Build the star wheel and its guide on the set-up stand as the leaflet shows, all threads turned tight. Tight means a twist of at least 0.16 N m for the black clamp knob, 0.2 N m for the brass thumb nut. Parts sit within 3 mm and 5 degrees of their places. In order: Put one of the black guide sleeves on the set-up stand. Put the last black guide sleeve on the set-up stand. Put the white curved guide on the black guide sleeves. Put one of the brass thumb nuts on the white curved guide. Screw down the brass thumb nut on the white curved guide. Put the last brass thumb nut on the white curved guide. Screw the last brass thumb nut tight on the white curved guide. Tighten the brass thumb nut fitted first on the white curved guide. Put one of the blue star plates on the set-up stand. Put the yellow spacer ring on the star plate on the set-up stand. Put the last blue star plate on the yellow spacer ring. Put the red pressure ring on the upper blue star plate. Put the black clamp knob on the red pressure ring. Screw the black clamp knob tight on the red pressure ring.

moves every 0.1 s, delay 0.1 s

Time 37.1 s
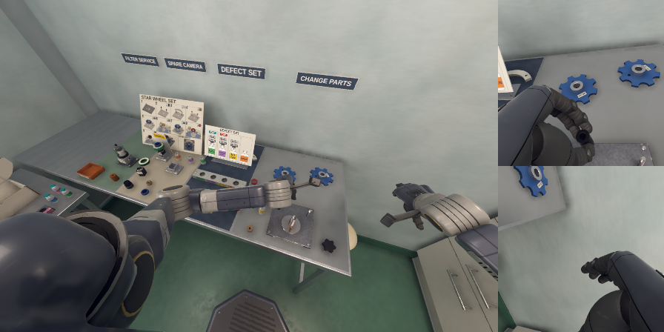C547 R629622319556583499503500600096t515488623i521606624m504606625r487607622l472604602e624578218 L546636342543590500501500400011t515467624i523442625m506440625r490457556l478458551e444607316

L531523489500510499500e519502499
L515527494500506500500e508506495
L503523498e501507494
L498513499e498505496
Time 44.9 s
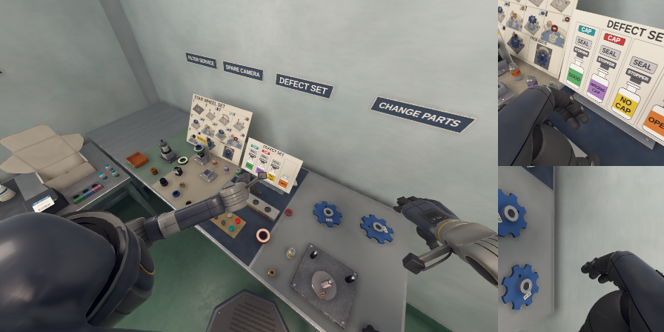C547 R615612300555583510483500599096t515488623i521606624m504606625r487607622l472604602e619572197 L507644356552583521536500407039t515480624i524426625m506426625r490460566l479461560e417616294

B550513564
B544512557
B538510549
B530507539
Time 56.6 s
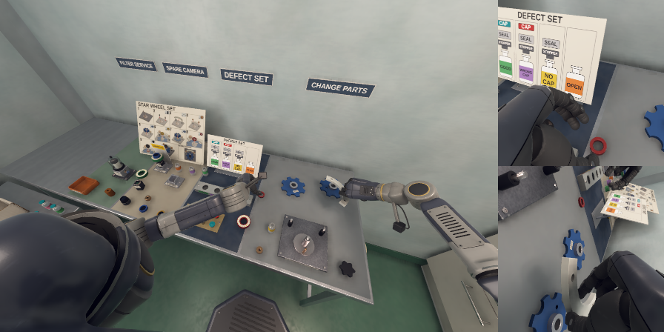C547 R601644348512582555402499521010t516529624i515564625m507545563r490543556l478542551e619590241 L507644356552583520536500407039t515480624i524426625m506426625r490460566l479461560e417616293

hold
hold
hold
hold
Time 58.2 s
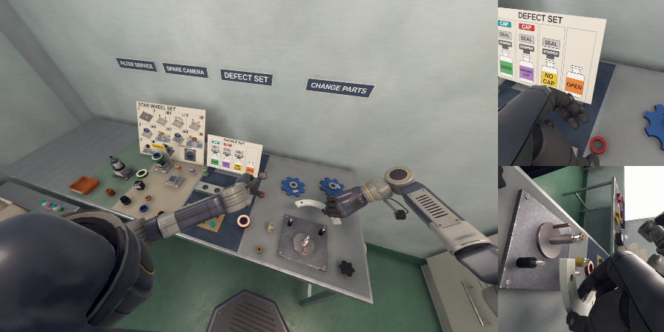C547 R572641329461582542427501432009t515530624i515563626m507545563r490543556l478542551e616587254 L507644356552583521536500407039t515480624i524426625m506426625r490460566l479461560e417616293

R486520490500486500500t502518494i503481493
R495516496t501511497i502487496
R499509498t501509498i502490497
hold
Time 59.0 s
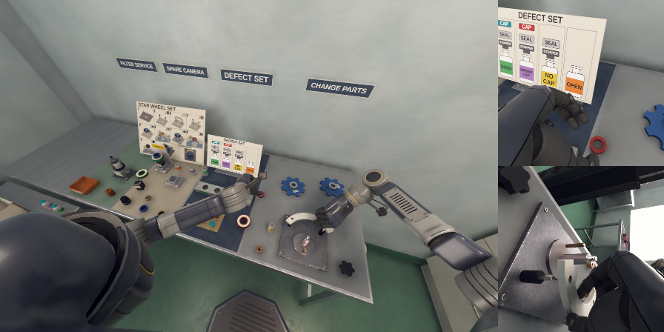C547 R565650324453582532444500417010t515529624i516563626m507545563r490543556l478542551e612590259 L507644356552583521536500407039t515480624i524426625m506426625r490460566l479461560e417616293

R502501499499495502500
R502502499499493502500
R502502499498494502500
R501504499499496502500
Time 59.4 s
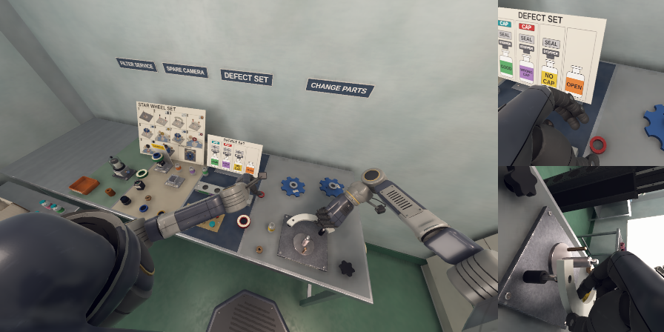C547 R566651324448581527451497413010t515529624i516563626m507545563r490543556l478542551e610589262 L507644356552583521536500407039t515480624i524426625m506426625r490460566l479461560e417616293

R501506498499497501500
R500509498t502511497
R499511499
R499512499
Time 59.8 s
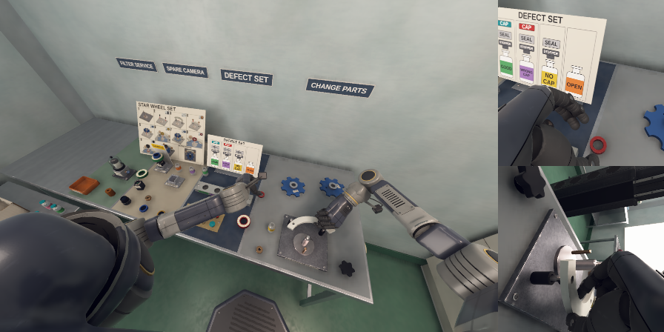C547 R566654324446581524454495411010t515529624i516563626m507545563r490543556l478542551e608590265 L507644356552583521536500407039t515480624i524426625m506426625r490460566l479461560e417616293

R500511499
R500508499t501514496i502489497
Rt500512497i501490498
R500503499501500500500t500504499i501497499
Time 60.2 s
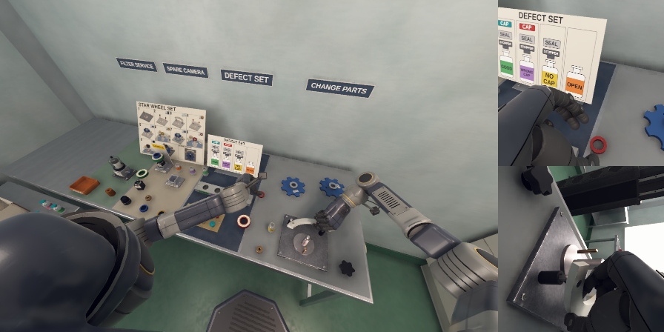C547 R566657324446581523454495411011t516528624i515563625m507545563r490543556l478542551e607592266 L508644356552583521536500407039t515480624i524426625m506426625r490460566l479461560e418616293

Rt501499500i500501500
R500498499t501497500i500502499
Rt500496500i500503500
Rt500496500i500504500
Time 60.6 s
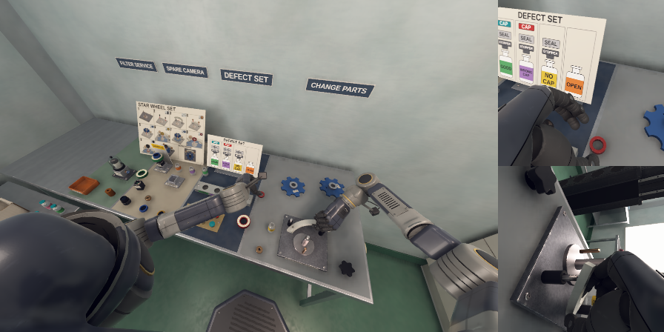C547 R566658324446581524454495411014t516526624i515565625m507545563r490543556l478542551e606592266 L507644356552583520536500407039t515480624i524426625m506426625r490460566l479461560e417616293

Rt500494500i500507500m500499505r500498504l500499504
Rt500495500m500498507l500499503
Rt499497500m500498508r500498507l501498506
Ri500502500m500500506r500500504l500499502
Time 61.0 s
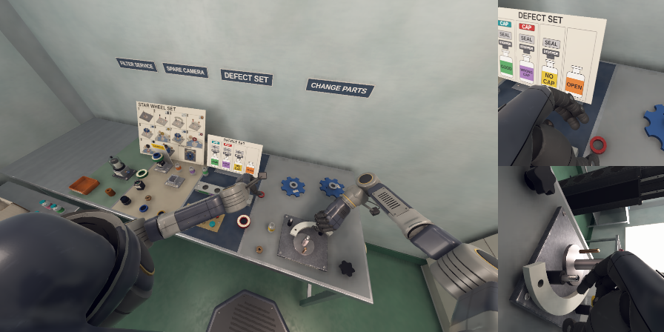C547 R566658324446581524454495411022t516521624i515572625m507543568r490541559l478541554e607592266 L507644356552583521536500407039t515480624i524426625m506426625r490460566l479461560e417616293

Rm500501504r500500504l501498503
Rm500501503r500500502l501499503
Rr500500502
Rr500500502
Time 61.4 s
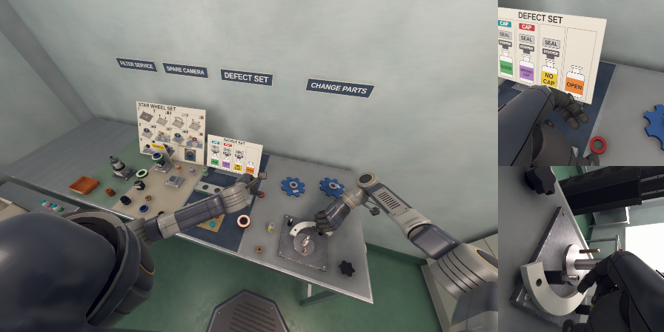C547 R566658324446581524454495411023t515520624i515573625m507543574r490541564l479538558e607592266 L507644356552583521536500407039t515480624i524426625m506426625r490460566l479461560e417616293

hold
Rr500499501
Rl500500501
hold
R499498498
R499489498e504493501
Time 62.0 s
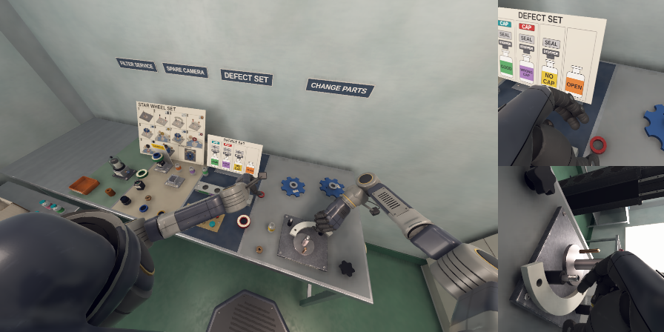C547 R566658324446581524454495411023t515520624i515574625m507543574r490540566l479539560e607592266 L507644356552583521536500407039t515480624i524426625m506426625r490460566l479461560e417616293

R500481499
R500481499
R499487499
R500493499
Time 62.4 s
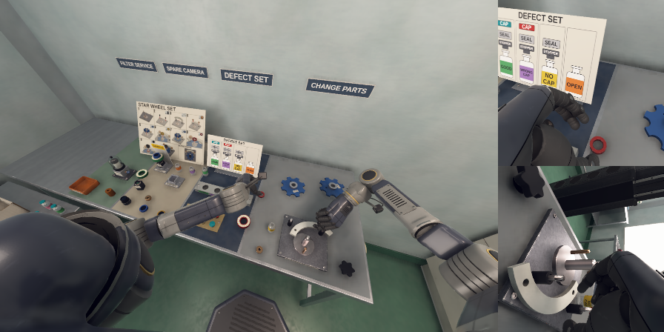C547 R566652324446581524454496411023t515520624i515574625m507543574r490540566l479539560e609590265 L507644356552583521536500407039t515480624i524426625m506426625r490460566l479461560e417616293

hold
hold
hold
Re498504500
Re494512499
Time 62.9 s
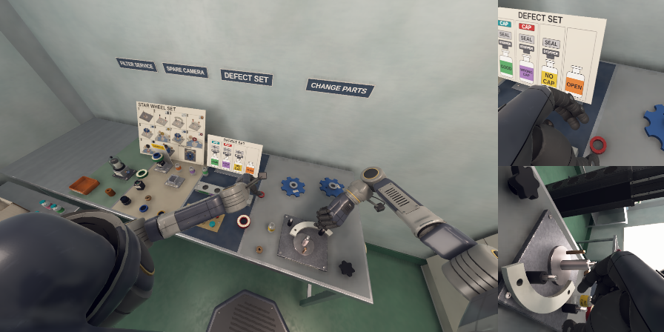C547 R566650324446581524454495411023t515520624i515574625m507543574r490540566l479539560e609589265 L507644356552583520536500407039t515480624i524426625m506426625r490460566l479461560e417616293

R499499499e491518498
Re489520498
Re487520499
Re486519500
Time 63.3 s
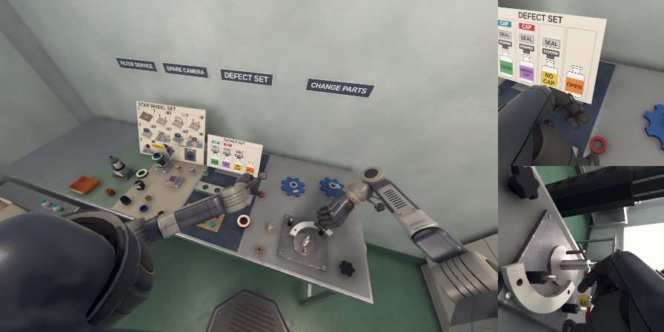C547 R566650324446580524454495411023t515520624i515574625m507543574r490540566l479539560e606596263 L507644356552583520536500407039t515480624i524426625m506426625r490460566l479461560e417616293

Re486517501
Re485516501
Re484515502
Re484514503
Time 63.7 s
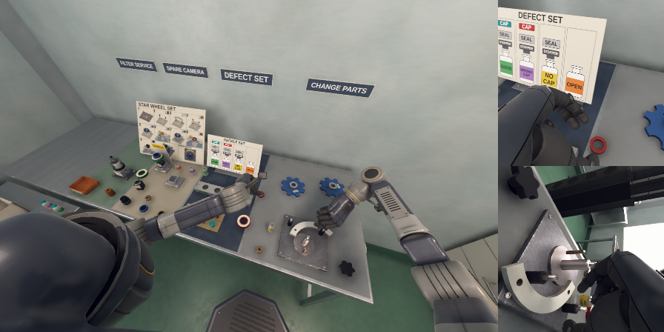C547 R566650324446580524454495411023t515520624i515574625m507543574r490540566l479539560e600604262 L507644356552583521536500407039t515480624i524426625m506426625r490460566l479461560e417616293

hold
hold
hold
R495498509
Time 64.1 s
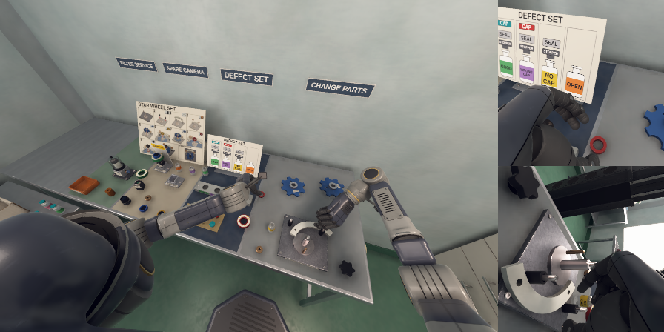C547 R566650324446581524454495411023t515520624i515574625m507543574r490540566l479539560e596607263 L507644356552583520536500407039t515480624i524426625m506426625r490460566l479461560e418616293

R489497522e495484524
R482497535e488475538
R479496543
R478495542498506498500
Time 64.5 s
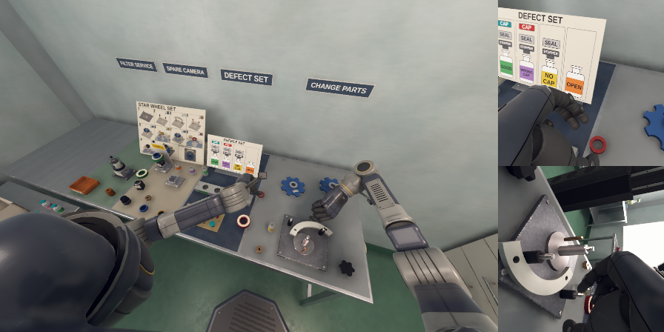C547 R562650333446581524454495411023t515520624i515574625m507543574r490540566l479539560e594601272 L507644356552583521536500407039t515480624i524426625m506426625r490460566l479461560e417616293

R479496536494516496500
R486499520491524494500
R495500501490528493500
R502501488489530493500
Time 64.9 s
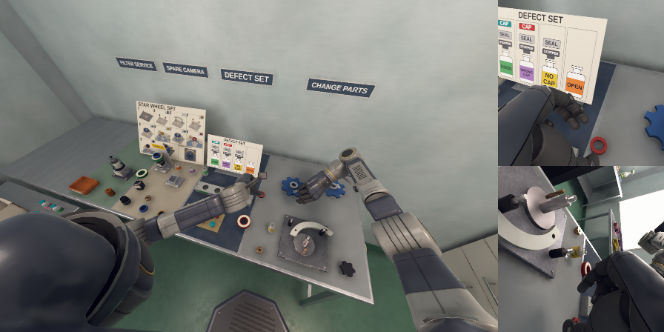C547 R554649348455585527437491423023t515520624i515574625m507543574r490540566l479539560e585594283 L508644355553583520536500407039t515480624i524426625m506426625r490460566l479461560e418616292

R504502486488532493500
R503503487487534494500
R501503487487535494500
R501502488486534495500
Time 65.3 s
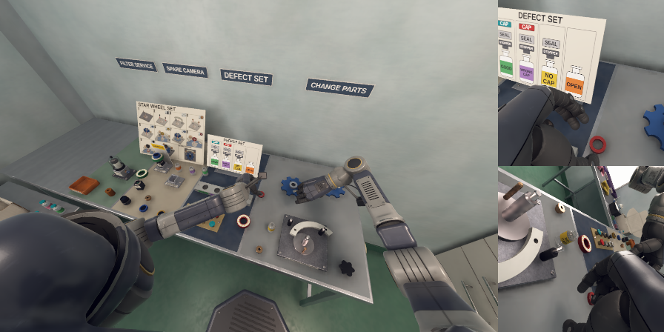C547 R556650344478594526408489463023t515520624i515574625m507543574r490540566l479539560e591607269 L507643356552583521536500407039t515480624i524426625m506426625r490460566l479461560e417616293

R502502488486534498500
R504503488486535500500
R504503488486535502500
R504503488487534504500e495514476
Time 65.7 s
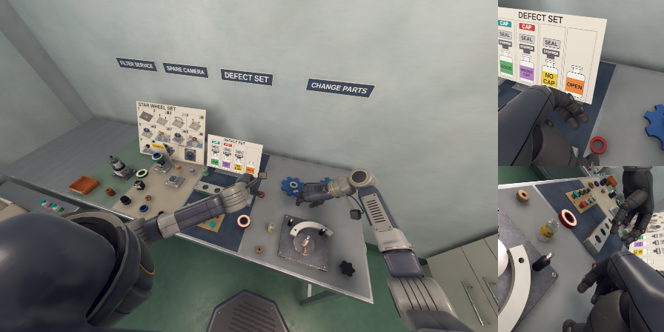C547 R558652339493599513402491516023t515520624i515574625m507543574r490540566l479539560e591616257 L507644356552583520536500407039t515480624i524426625m506426625r490460566l479461560e418616293

R505504488487534506500
R505504487488534508500
R506504487489534509500
R506503488489534510500
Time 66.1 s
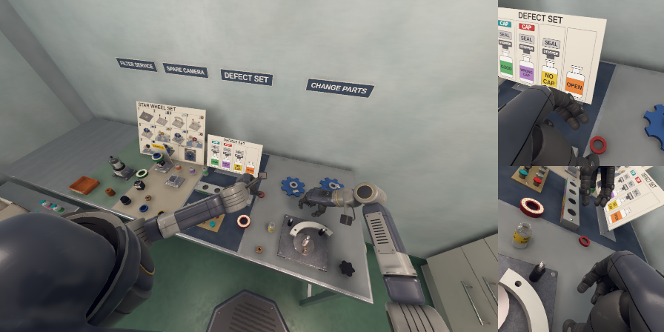C547 R559654333487599499424491564023t515520624i515574625m507543574r490540566l479539560e587623245 L507644356552583520536500407039t515480624i524426625m506426625r490460566l479461560e417616293

R506503488490534512500
R506504487491533512500
R505504487491532511500
R504506489492528509500
